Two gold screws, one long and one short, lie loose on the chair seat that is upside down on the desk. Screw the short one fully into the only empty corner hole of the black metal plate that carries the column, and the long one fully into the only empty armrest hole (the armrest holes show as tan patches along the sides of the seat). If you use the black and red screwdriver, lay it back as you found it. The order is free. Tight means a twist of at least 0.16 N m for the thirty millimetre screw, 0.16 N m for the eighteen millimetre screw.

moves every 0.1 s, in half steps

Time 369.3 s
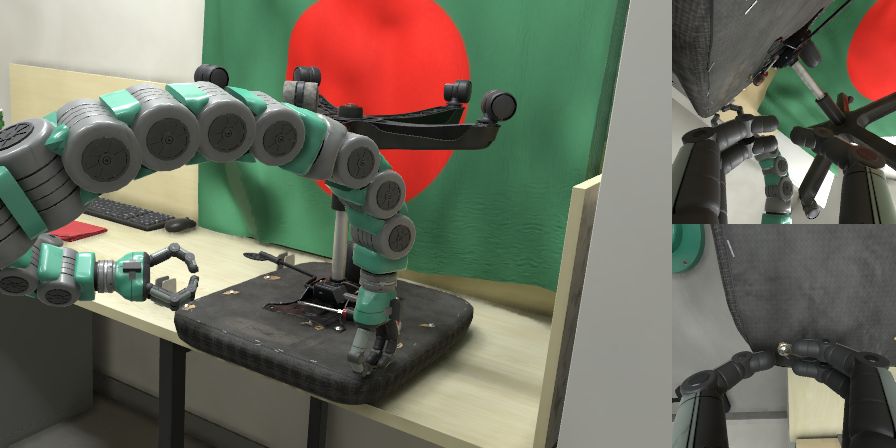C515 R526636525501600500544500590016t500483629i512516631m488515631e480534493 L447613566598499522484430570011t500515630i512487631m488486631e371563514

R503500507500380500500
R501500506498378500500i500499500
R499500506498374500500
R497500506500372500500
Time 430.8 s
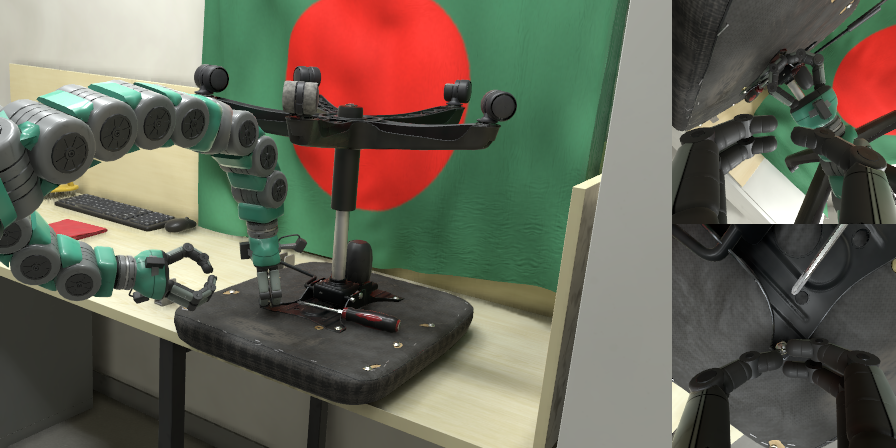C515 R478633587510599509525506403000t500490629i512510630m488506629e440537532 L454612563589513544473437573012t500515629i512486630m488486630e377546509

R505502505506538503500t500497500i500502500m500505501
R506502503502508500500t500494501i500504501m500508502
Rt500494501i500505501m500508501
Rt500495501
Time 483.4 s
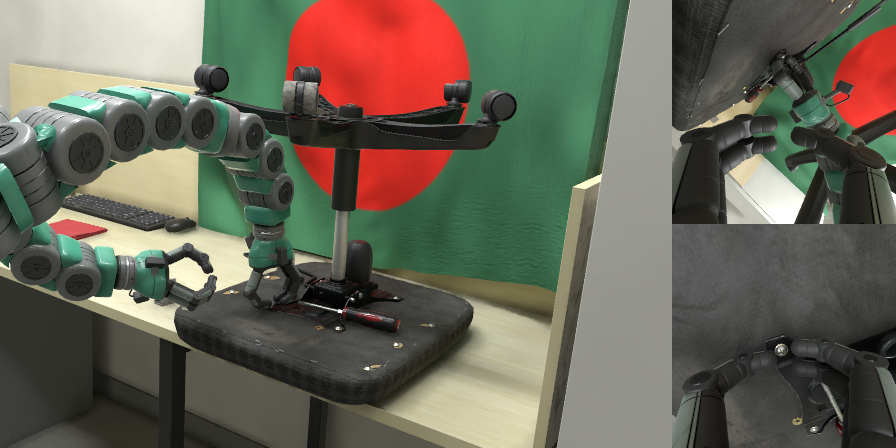C515 R481634587511599508575487564014t500484630i512515630m488515631e444538532 L454612563589513544473437573012t500515629i512486630m488486630e377547509

R501498506486374489500
R501498506486374489500
R499498506488374489500
R499500506487374491500
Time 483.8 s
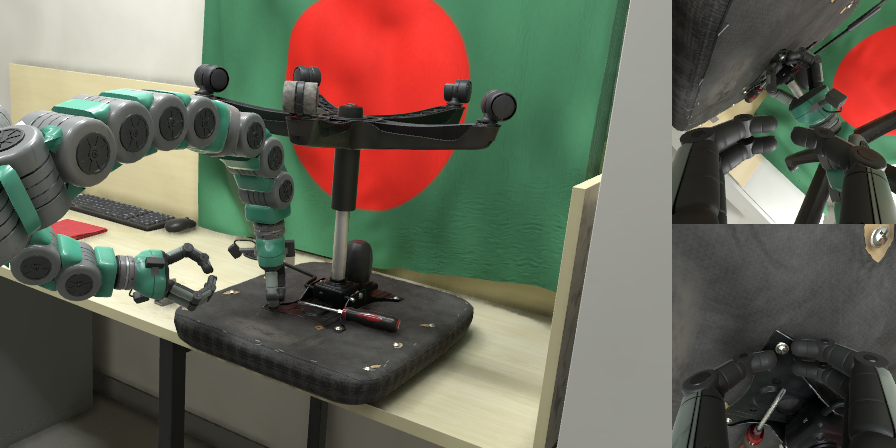C515 R481633589511599508486493599014t500484630i512515630m488515631e444538533 L454612563589513544473437573012t500515629i512486630m488486630e377547509

R495500505485374491500
R495500503486374489500
R493500503486374489500
R496502501486374489500
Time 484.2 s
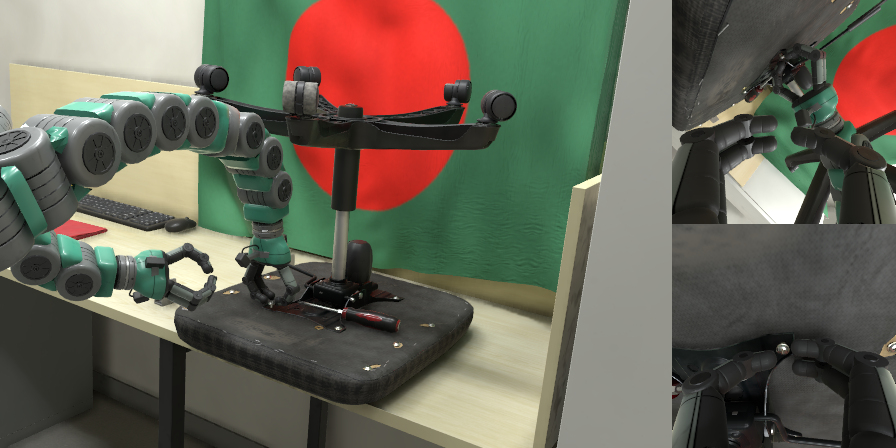C515 R480633589511599508414505551014t500484630i512515630m488515631e444539533 L454612563589513544473437573012t500515629i512486630m488486630e377547509

R494502501486374489500
R492500498485374491500t500502500i500499500m500498500
R494500497485374491500t500505500i500495500m500495500
R494502497487378491500
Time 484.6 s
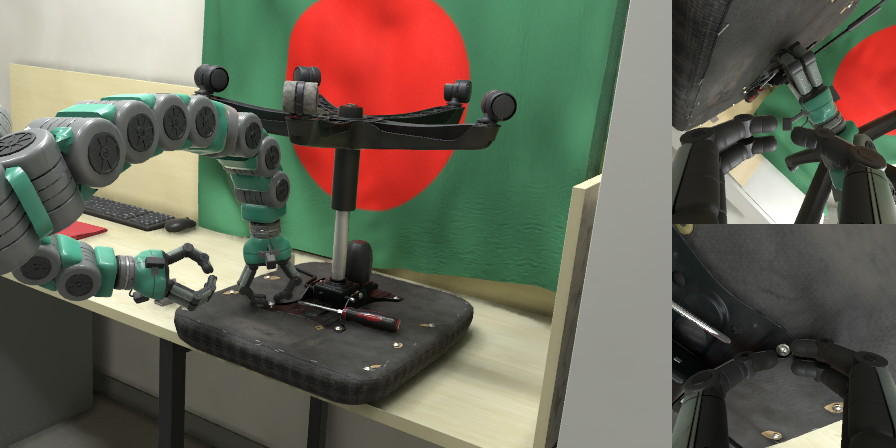C515 R479634589511599508407513465010t500486630i512514630m488513631e444539532 L454612563589513544473437573012t500515629i512486630m488486630e377547509

R498502498491414492500t500504500i500495500m500495500
R498500500496466497500t500499499i500495500m500495500
R502500502504532503500i500500501m500495500
R504500503511588508500i500501500m500495500
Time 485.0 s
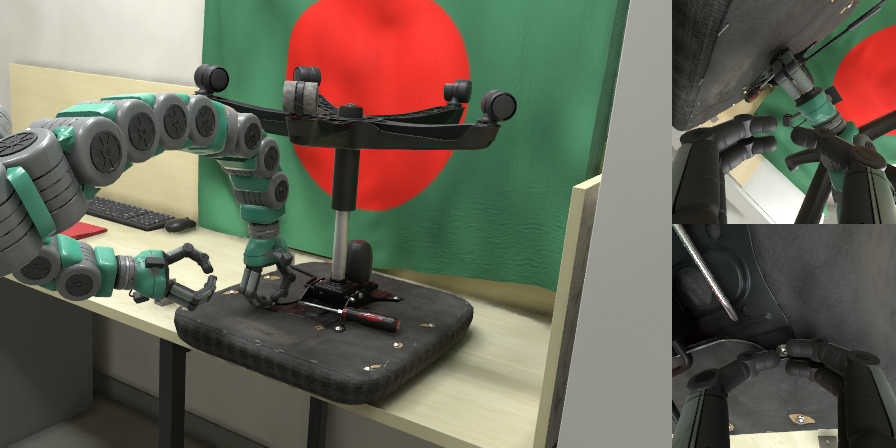C515 R479634589511599508421513440005t500487630i512510631m488507631e444539532 L454612563589513544473437573012t500515629i512486630m488486630e377547509

R505498505515618509500t500504498i500498499m500499499
R506500503514626511500i500497498
R506500501512626511500t500504499i500496499
R506500499512626511500
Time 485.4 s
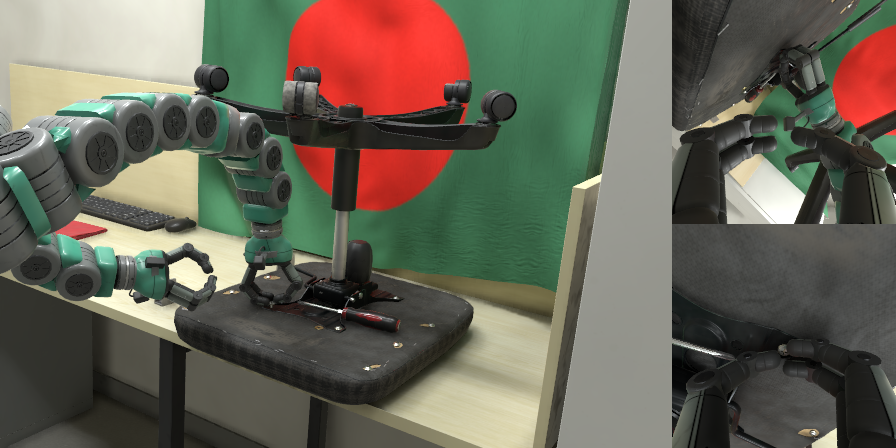C515 R480633589511599508403509521003t500488629i512510630m488506630e444539533 L454612563589513544473437573012t500515629i512486630m488486630e377547509

R506500499514626511500t500504498
R506500499515626509500
R507500497515626509500
R505500497514626511500
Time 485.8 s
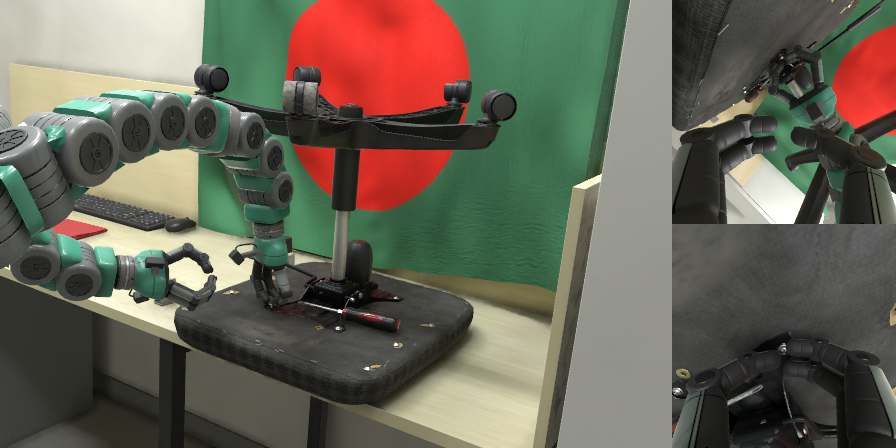C515 R481634589511599508455497589002t500489630i512509630m488506630e444538533 L454612563589513544473437573012t500515629i512486630m488486630e377547509

R505500497514626511500
R505500497512626511500
R503500494513626509500
R501500494515626509500
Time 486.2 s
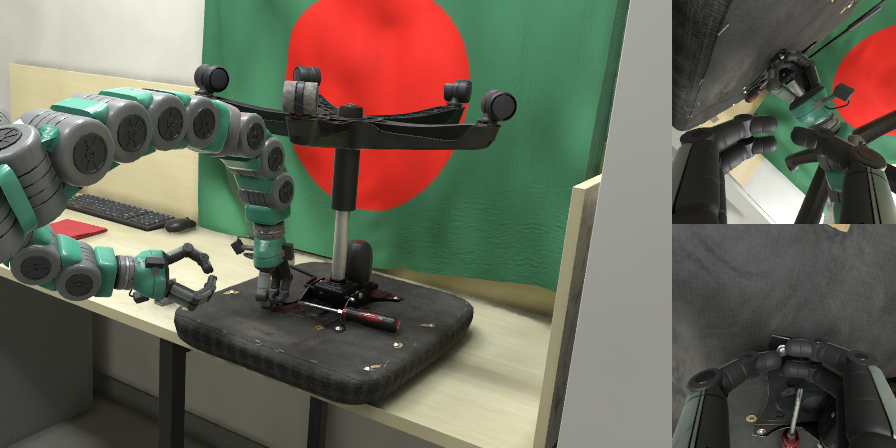C515 R481634588510599508541488591002t500489629i512509631m488506630e444538533 L454612563589513544473437573012t500515629i512486630m488486630e377547509

R501500496515626509500
R499500496514622511500
R498500498512620511500
R496500499513620509500t500503499m500499500
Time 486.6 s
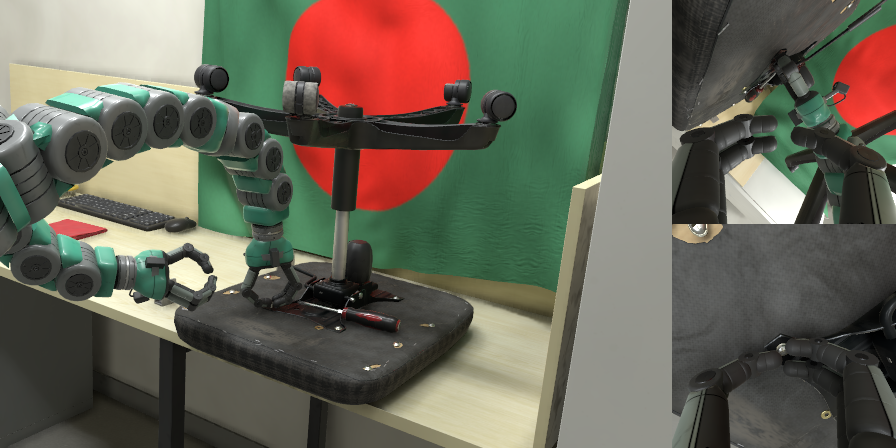C515 R480634587510599508596488526002t500489629i512509631m488506630e443537532 L454612563589513544473437573012t500515629i512486630m488486630e377547509

R496500499513622509500i500496498
R496500501515620509500
R497500504515620509500t500504498m500499499
R497500504512620511500i500496497m500498499
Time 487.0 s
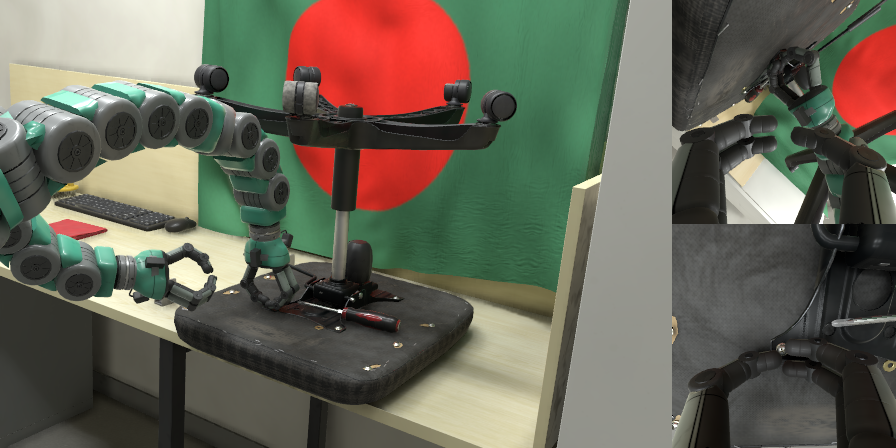C515 R479634587511599508583496445001t500489629i512509632m488505630e442537532 L454612563589513544473437573012t500515629i512486630m488486630e377547509

R497500506512622511500m500499500
R499500506515624509500t500504498i500496498
R499500506513604507500t500502499i500498499
R502500502507556505500t500500499i500499500
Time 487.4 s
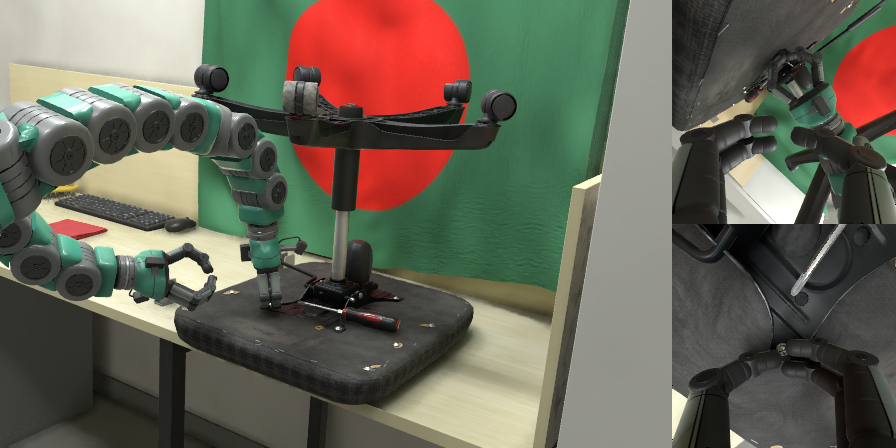C515 R478634588511599508516507402001t500489630i512509631m488504629e440538533 L454612563589513544473437573012t500515629i512486630m488486630e377547509

R504500501500494500500t500499500i500501501m500501500
R505500497493432495500t500498500i500502501m500502500
R505498495488392489500t500497500i500503501m500503500
R505500495486378489500t500497500i500503500m500504500
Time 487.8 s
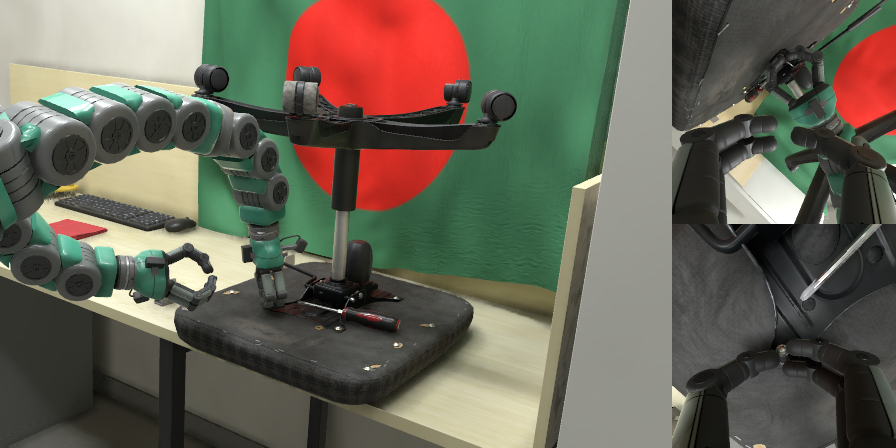C515 R478634587511599508538504408004t500487630i512511632m488506629e441538532 L454612563589513544473437573012t500515629i512486630m488486630e377547509

R505500497486380489500t500495499i500505499m500508500
R506500499487380491500i500503499
R506498499487380491500t500499500m500505501
R506500499487380491500m500503501
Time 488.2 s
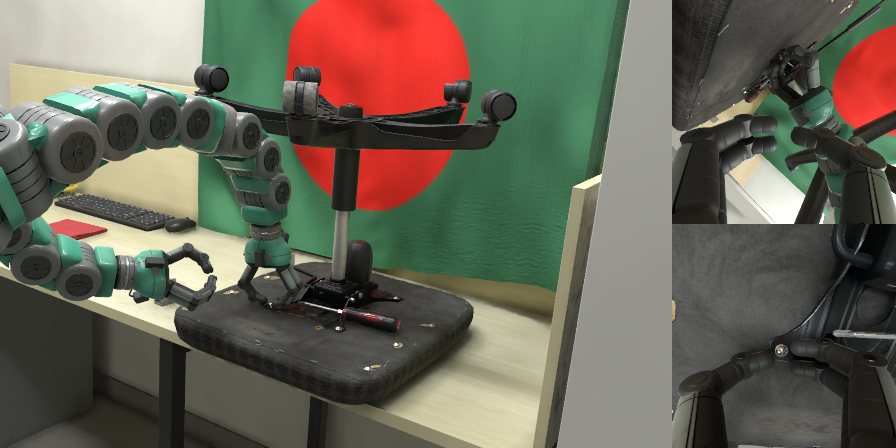C515 R480634587511599508595492468014t500483629i512515631m488513629e442537532 L454612563589513544473437573012t500515629i512486630m488486630e377547509

R506500501488380489500
R508500502488380489500
R503498505486380489500
R503500505485378491500
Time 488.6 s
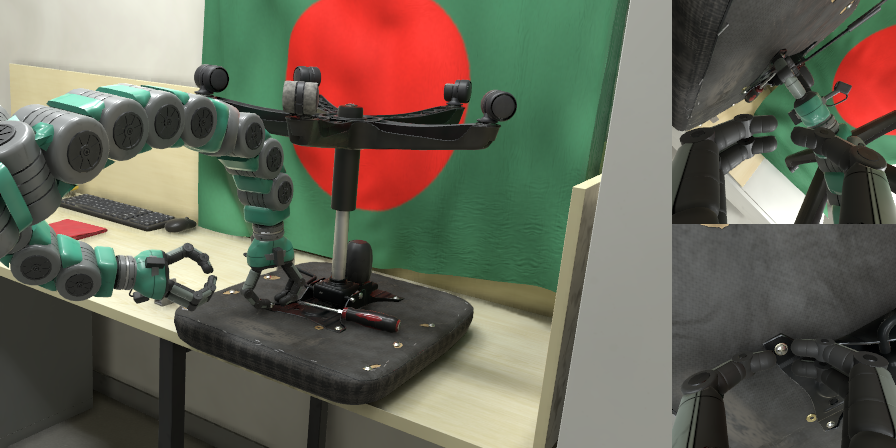C515 R481634587511599508585486550014t500484630i512515631m488515630e443538532 L454612563589513544473437573012t500515629i512486630m488486630e377547509

R503498507485376491500
R503498505487374491500
R501498506488374489500
R499500506486374489500
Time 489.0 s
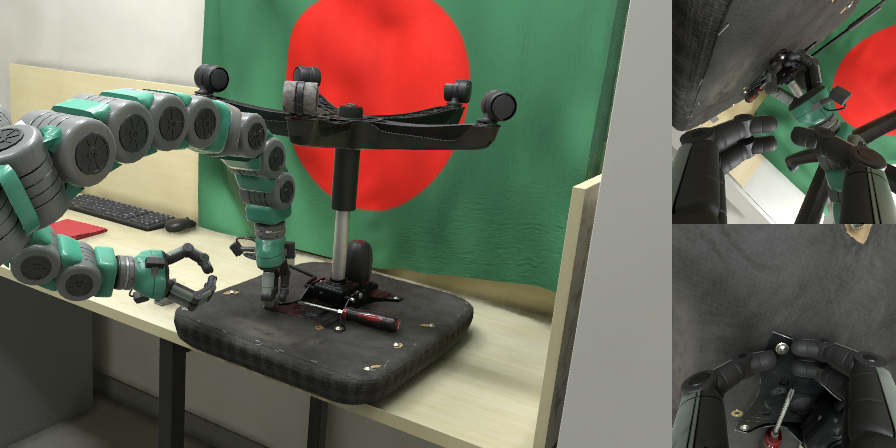C515 R481633588511599508503491600014t500484630i512515631m488515630e444538533 L454612563589513544473437573012t500515629i512486630m488486630e377547509

R497500506486374489500
R495500505486374489500
R495500503486374489500
R493500503485374491500
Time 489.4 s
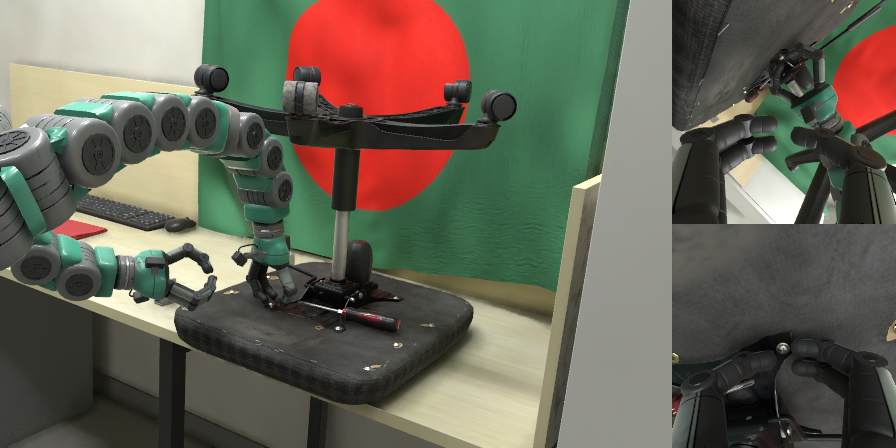C515 R481633589511599508432502574014t500484630i512515631m488515630e444539533 L454612563589513544473437573012t500515629i512486630m488486630e377547509

R494500501485374491500
R494502499488374489500
R494502499488374489500
R494500497486374489500
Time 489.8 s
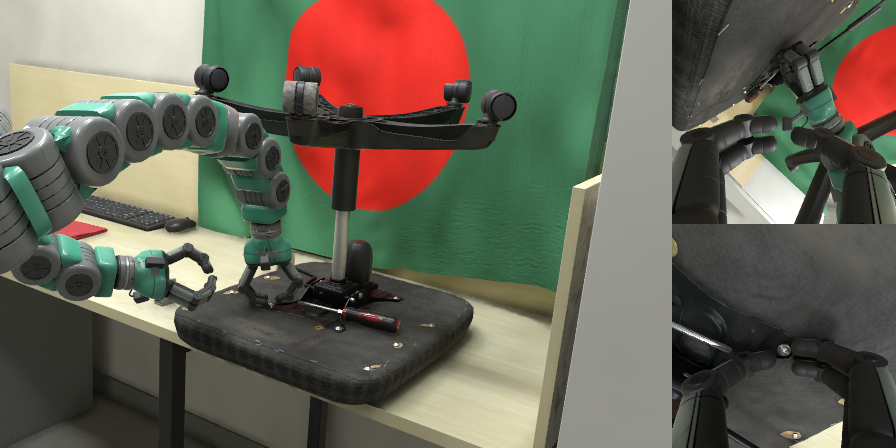C515 R479634589511599509402512482014t500484630i512515631m488515630e444539532 L454612563589513544473437573012t500515629i512486630m488486630e377547509

R496500497485382491500
R496500497491424494500
R498502498496470497500
R500500500500494500500
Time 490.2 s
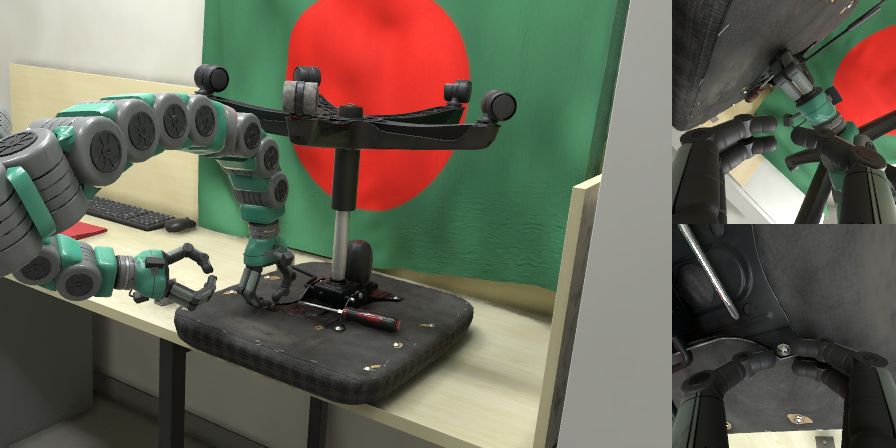C515 R478634589511599508428514432014t500484630i512515631m488515630e444539532 L454612563589513544473437573012t500515629i512486630m488486630e377547509

hold
hold
R498502500500502500500t500504500i500497500m500498501
R500502502502512500500t500506500i500495500m500495501
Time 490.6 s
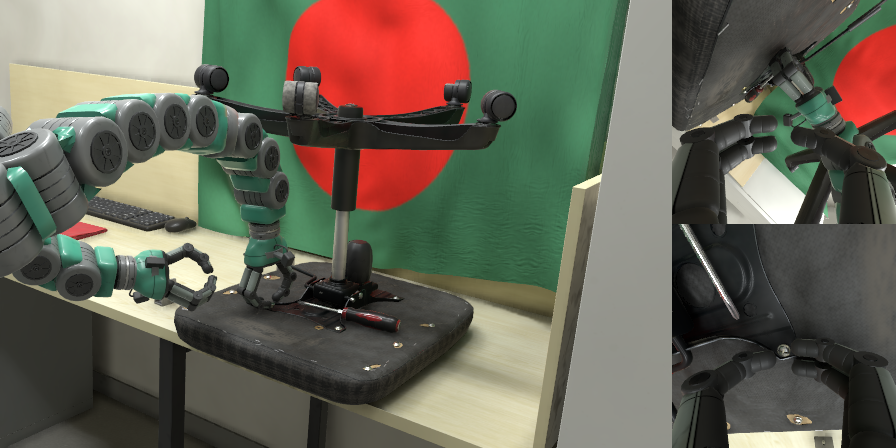C515 R479634589511599508428513432013t500484630i512514631m488515631e444539532 L454612563589513544473437573012t500515629i512486630m488486630e377547509

R502502502506552503500i500495500m500495500
R504500503511594506500t500504500i500495500m500494500
R504498503515620509500t500501500i500500499m500494500
R506500501514626511500t500498500m500495500
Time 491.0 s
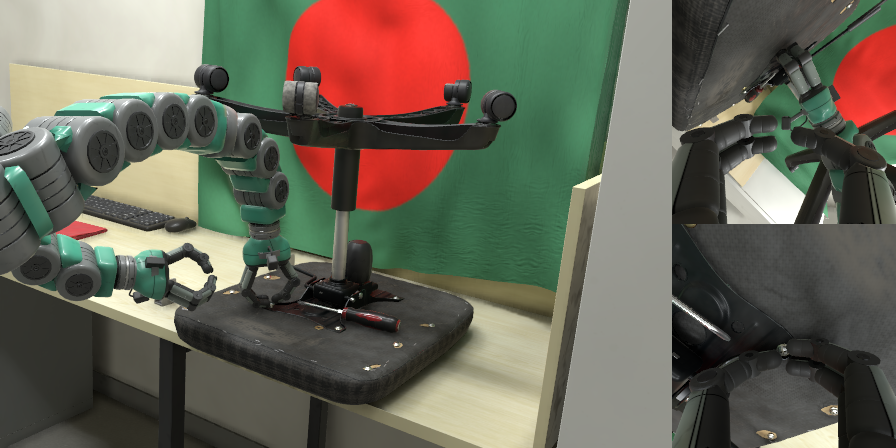C515 R479634589511599509405514471004t500489630i512510631m488509631e444539532 L454612563589513544473437573012t500515629i512486630m488486630e377547509

R506500501514626511500t500501498i500498499m500499499
R506500499514626511500t500503498i500496499m500500498
R507500497514626511500t500503498
R507500497514626511500t500503498m500499499
